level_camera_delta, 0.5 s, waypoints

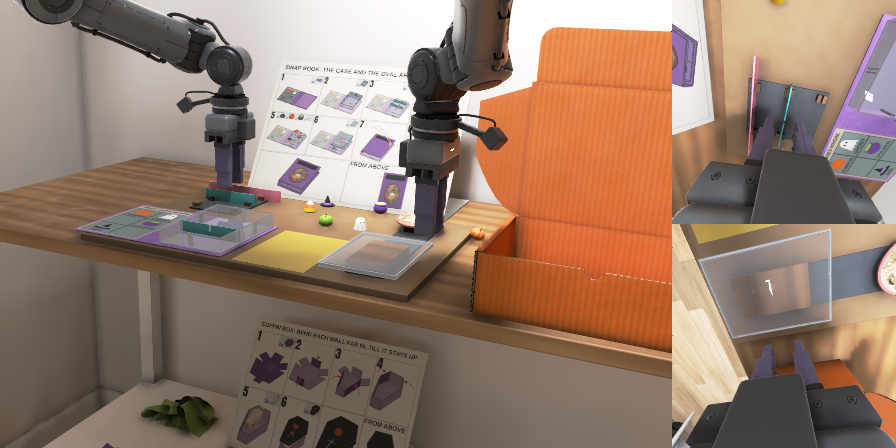R 142 289 1027, 0 100 0, 41 0 91, 28. L -188 313 1375, 0 100 0, -41 0 -91, 28. Base. Camera 376, 1 28 96, 100 -3 0

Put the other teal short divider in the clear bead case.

R500500500 L501524499 B500500500
